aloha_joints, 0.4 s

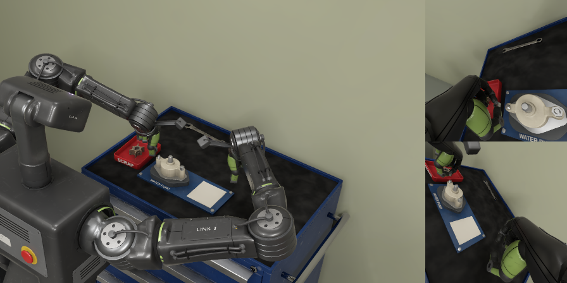R joints 120 62 -110 110 95 -57 18, 488 -233 1102, -1 0 -100, 86 51 -1, 10, tips 17 29 107, 18 64 108, 6 44 74, -10 40 66, -21 39 60. L joints 109 17 -108 101 71 -89 115, 510 61 1036, 0 -1 -100, -85 -53 0, 3, tips 18 -34 106, 19 -58 108, 6 -45 62, -10 -43 56, -22 -42 51. Torso joints 449. Base. Camera -595 -804 2111, 69 41 -59, 55 -84 6
[1.901, 0.305, -1.887, 1.760, 1.246, -1.562, 2.011, 0.03, 0.018, -0.034, 0.106, 0.019, -0.058, 0.108, 0.006, -0.045, 0.062, -0.010, -0.043, 0.056, -0.022, -0.042, 0.051, 2.101, 1.089, -1.924, 1.919, 1.652, -0.991, 0.312, 0.10, 0.017, 0.029, 0.107, 0.018, 0.064, 0.108, 0.006, 0.044, 0.074, -0.010, 0.040, 0.066, -0.021, 0.039, 0.060, 0.449, 0.000, 0.000, 0.000]

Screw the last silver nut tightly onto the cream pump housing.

[1.864, 0.119, -1.875, 1.502, 1.432, -1.793, 2.359, 0.00, 0.018, -0.038, 0.104, 0.019, -0.053, 0.106, 0.006, -0.045, 0.063, -0.010, -0.042, 0.056, -0.022, -0.042, 0.051, 2.103, 1.088, -1.923, 1.920, 1.653, -0.994, 0.315, 0.10, 0.017, 0.029, 0.107, 0.018, 0.064, 0.108, 0.006, 0.044, 0.074, -0.010, 0.040, 0.066, -0.021, 0.040, 0.059, 0.448, 0.000, 0.000, 0.000]
